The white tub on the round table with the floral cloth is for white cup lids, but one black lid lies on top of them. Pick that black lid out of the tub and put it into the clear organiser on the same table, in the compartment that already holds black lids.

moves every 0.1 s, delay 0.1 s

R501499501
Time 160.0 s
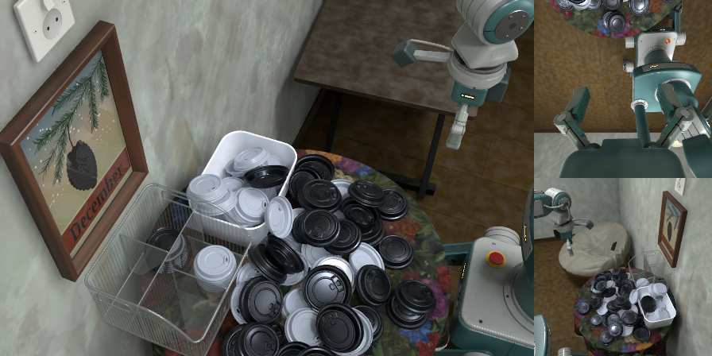C552 R565668404501600500533500594070

B501504502
B505515508
B510529515
B514542521
B516552526
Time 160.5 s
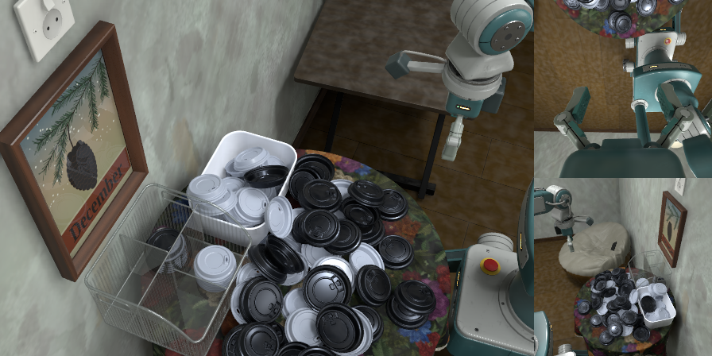C552 R558668388501600499528501596070

B518556528
B518556529
R501498501 B516551527
B514542523
B511531517
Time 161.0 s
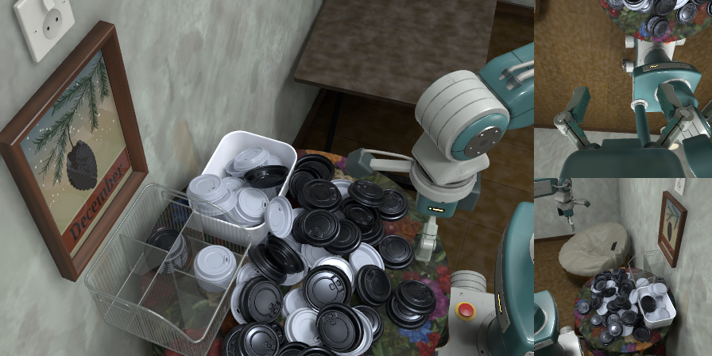C552 R545668353501600500519500598070

B506518511
hold
hold
hold
hold
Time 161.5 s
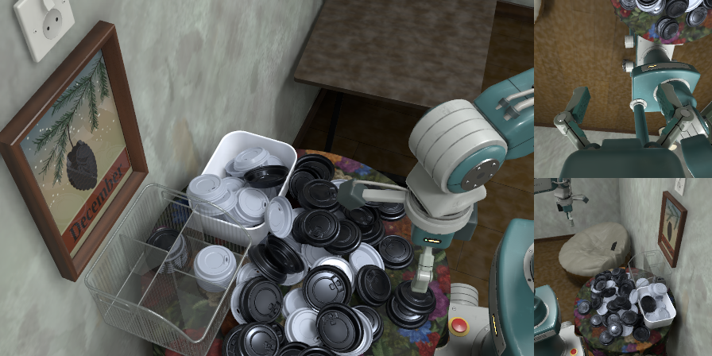C552 R545668352501600499518500598070

hold
hold
hold
hold
hold
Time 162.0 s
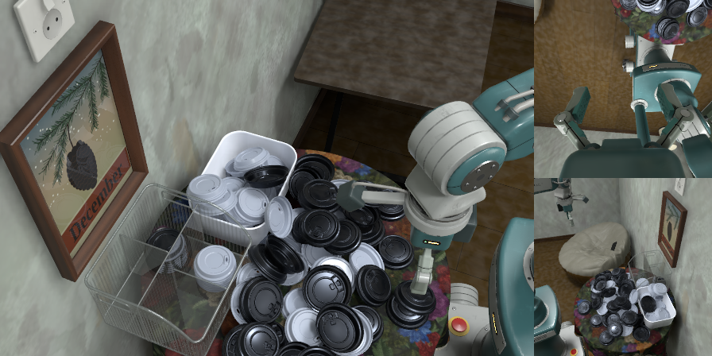C552 R545668350501600500517500598070

hold
R496506514499498500460
R490514527499496500460
R486519538499495500460
R484522543498493500462
R483524546498493500500
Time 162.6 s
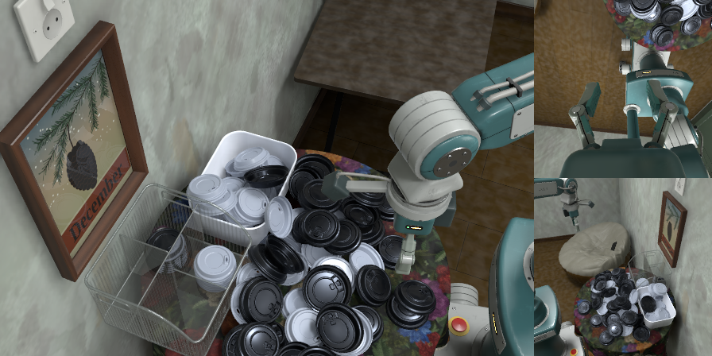C552 R540675363501600498511502599032

R482525547499493500500
R482525547499493501500
R482525547499493501500
R482524546499493501500
R482525546498493500500
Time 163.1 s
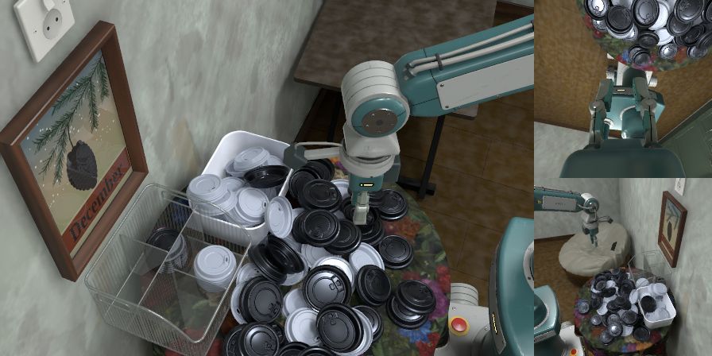C552 R530689388502600494498506600022

R483525546498492500500
R483525546499492501500
R482527546499493501500
R482528545499493500500
R483529545499493500500
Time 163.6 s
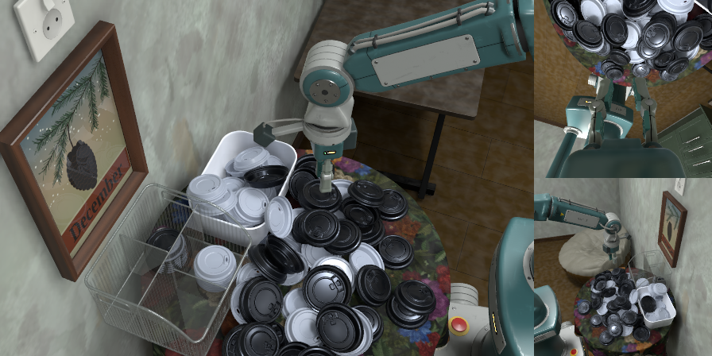C552 R519704412503600490485510598022

R484530544499493501500
R484531542499495501500
R484533541499496500500
R484535539
R486535537500498501500
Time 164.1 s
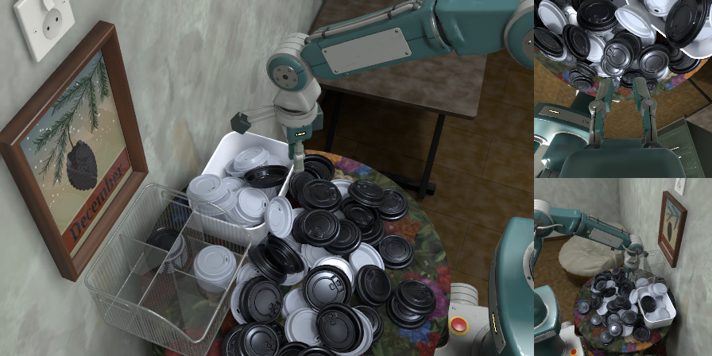C552 R510722435504599488475513596022

R489532530500498501500
R492526522500498500500
R495515512
hold
hold
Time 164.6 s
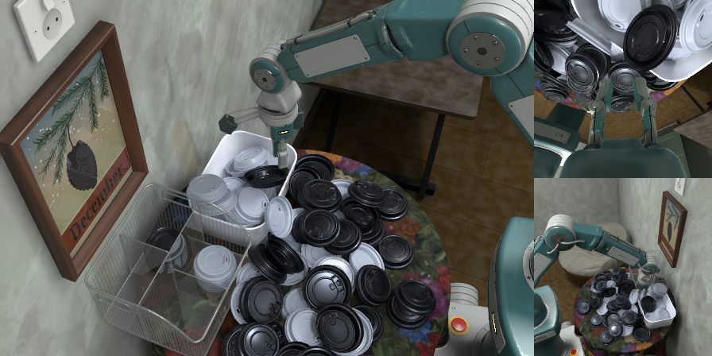C552 R505736447504599487472513595022

hold
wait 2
R501498499
R501497499
hold
hold
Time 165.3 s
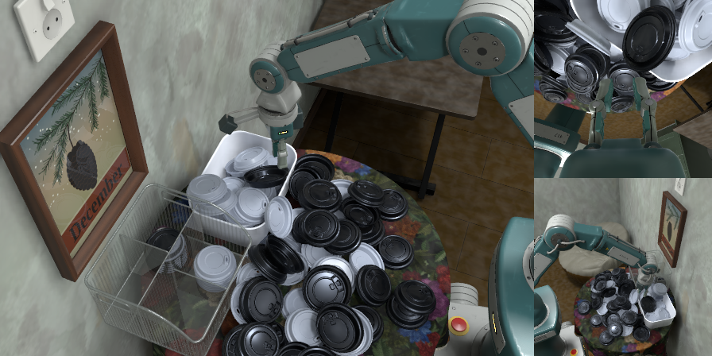C552 R505735446504599488472513595022

hold
R496507498500501501500
R492516496
R492522495499501500500
R494524495
R497523496
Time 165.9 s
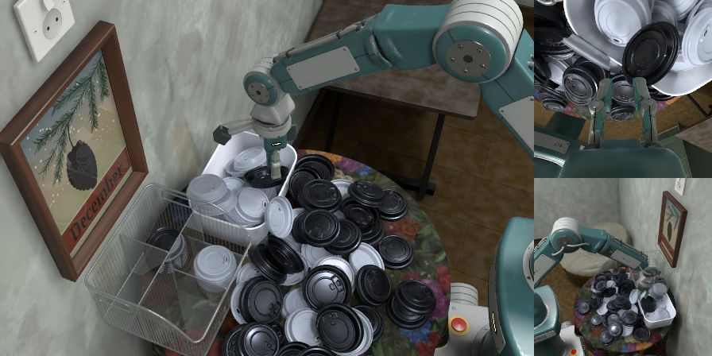C552 R502746444504599487474514595022

R499517497
R501509498
hold
hold
hold
R501498500500500500478
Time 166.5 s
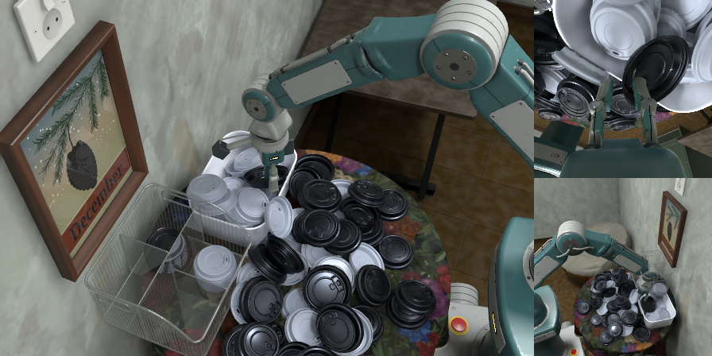C552 R502750444503599487474514596022

hold
hold
hold
hold
hold
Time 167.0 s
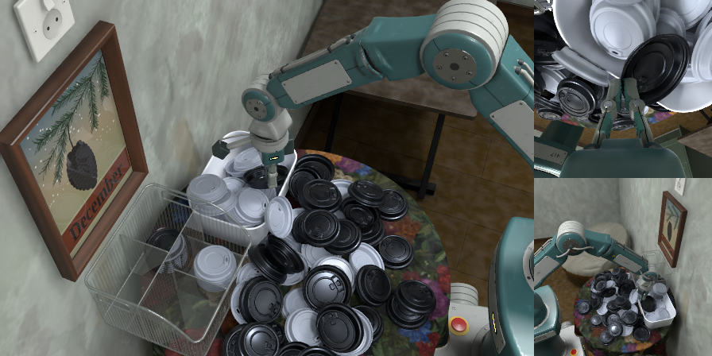C552 R502750444503599487474514595002

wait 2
R501493500
R501487499
R501478498
R501470498
R500460496
R496455492500501500500
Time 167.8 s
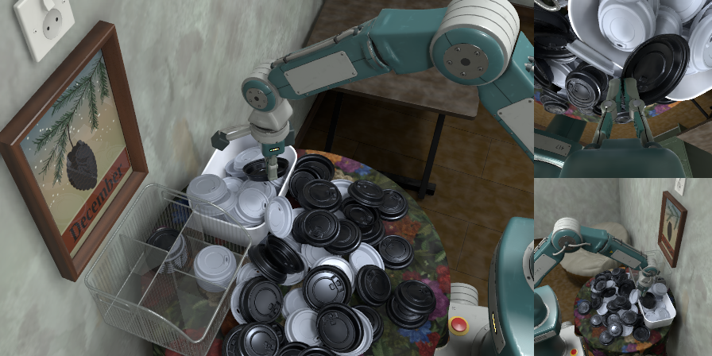C552 R502739443503599487474514595002

R487458486501503502500
R477465480501506505500
R469477475501509508500
R465487472502512510500
R462494471502513511500
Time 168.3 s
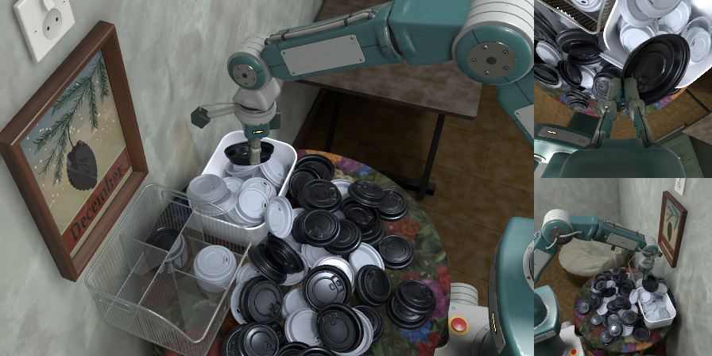C552 R490722433494599489483510598002

R461497471502513512500
R461499472503513512500
R461499472503513511500
R462502473502512511500
R465506475502510510500
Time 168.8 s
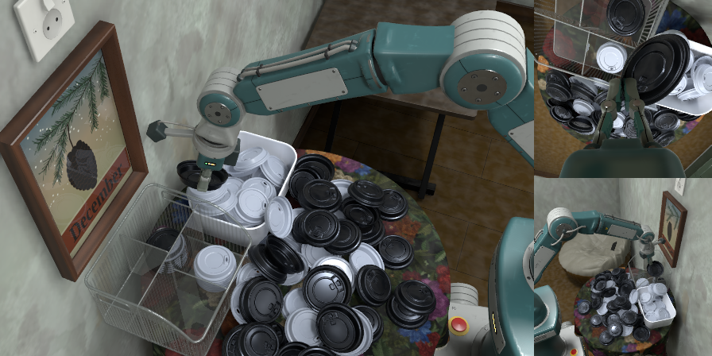C552 R468721417473596498506504600002

R471510481501506506500
R479513487
R490509494
hold
R501499501
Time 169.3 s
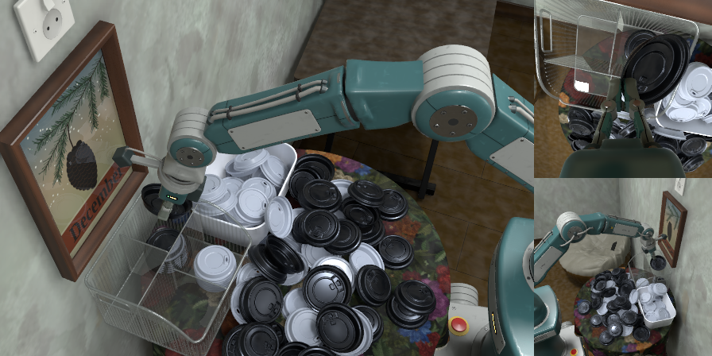C552 R457727409466594502514503599002

hold
hold
R501498501
R501498502
hold
R501498502
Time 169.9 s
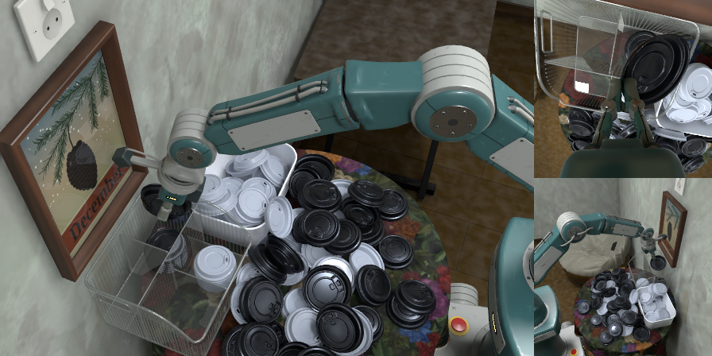C552 R457727409466594502514503599002

hold
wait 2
R498506502
R494514504
R492519504
R493520504
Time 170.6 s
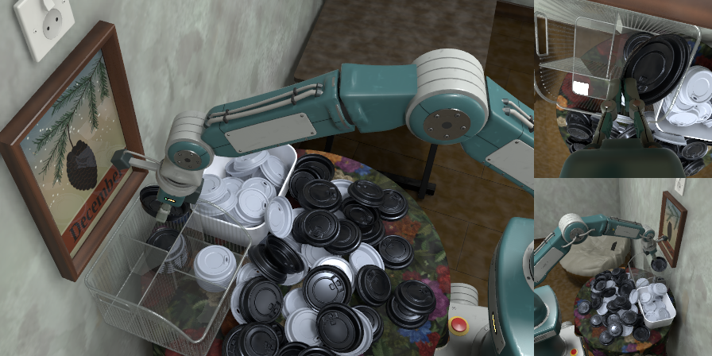C552 R455731410466594501514503599002

R495522503
R498522502
R499522501
R500522501
R501523501
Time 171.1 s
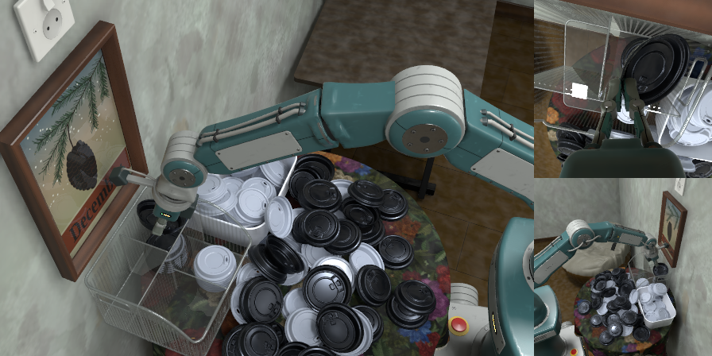C552 R452745411466594502514503599002

R501522500
R501520500
R501516500
R501508501
hold
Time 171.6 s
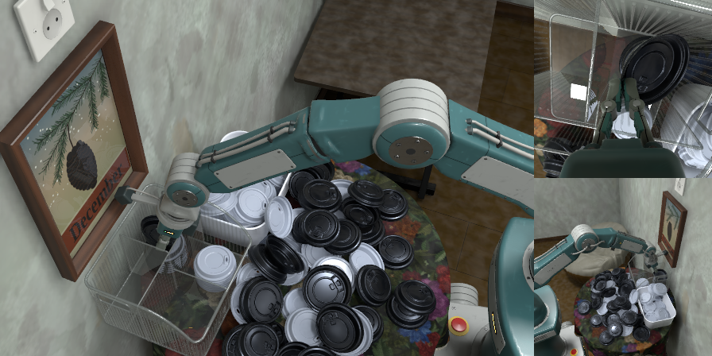C552 R453755411466594502514503599002

hold
hold
R501498500500500500510
R501498500500500500508
hold
hold
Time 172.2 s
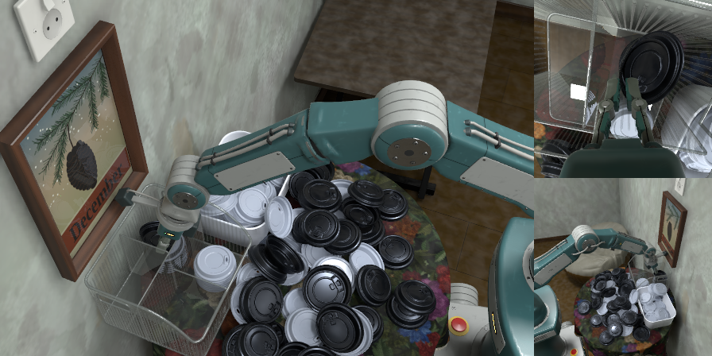C552 R452755411466594502514503599014

R501494501
R501485501
R502475501
R502466500
R501462500
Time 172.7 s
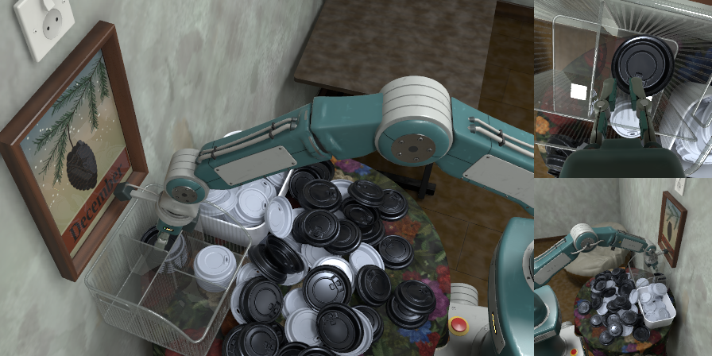C552 R453748411466594502514503599014

R501461501
R501470501
R501485501
hold
hold
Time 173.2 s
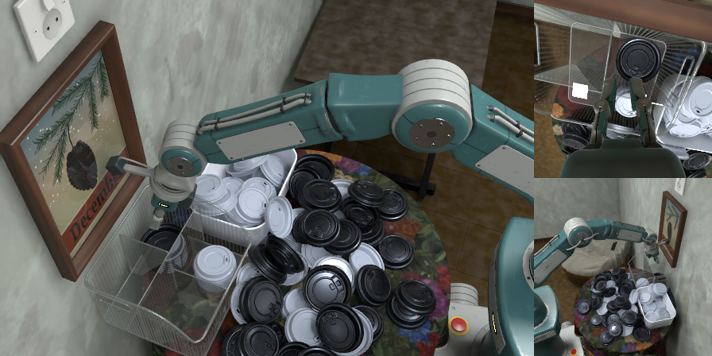C552 R453734411466594502514503599014

hold
hold
hold
R501499500
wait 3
R516486495500500501540
R529473489500500501540
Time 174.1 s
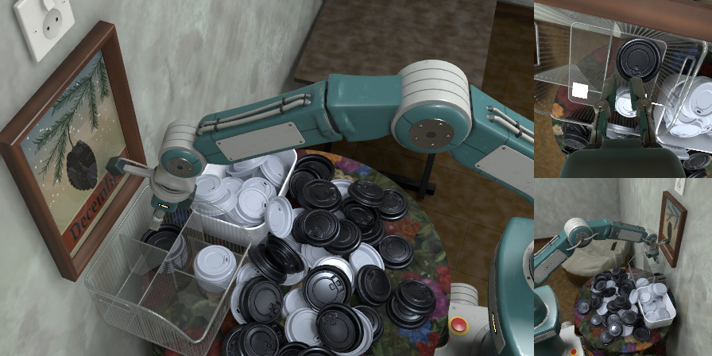C552 R457731409465594502514503599021

R533467487500500500540
R530473489500500499540
R519482494500500500525
hold
hold
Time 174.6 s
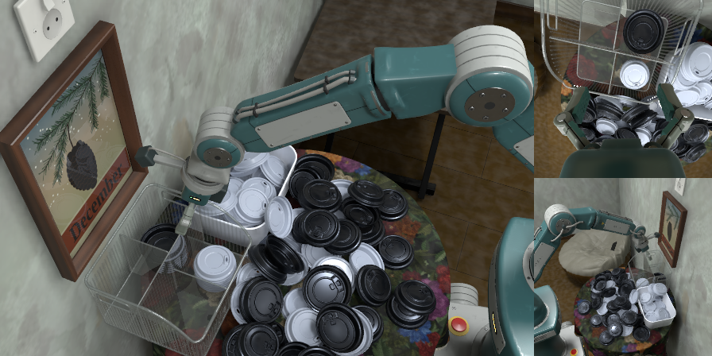C552 R467722406465594502514503599070

hold
hold
hold
hold
hold
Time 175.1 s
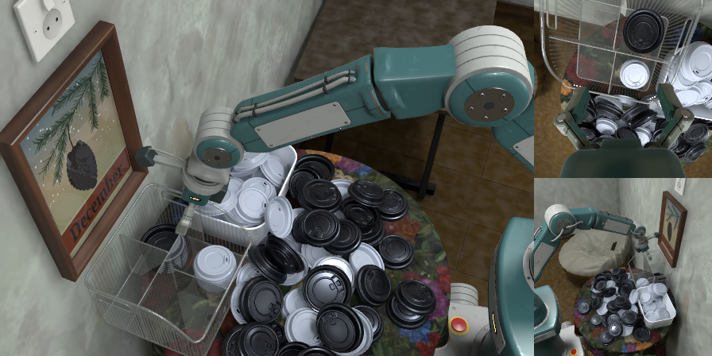C552 R466722406466594502513503599070

hold
hold
hold
hold
hold
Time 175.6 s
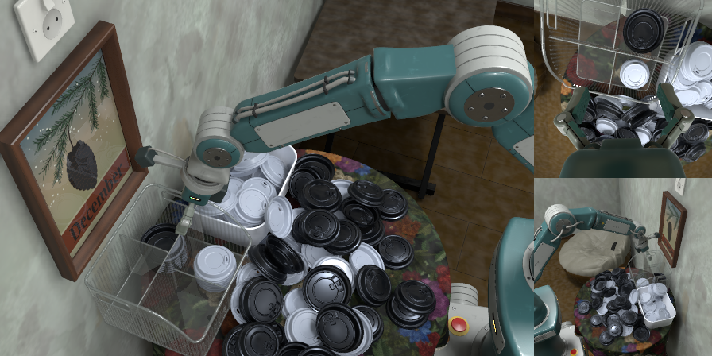C552 R466722406466594502513503599070

done
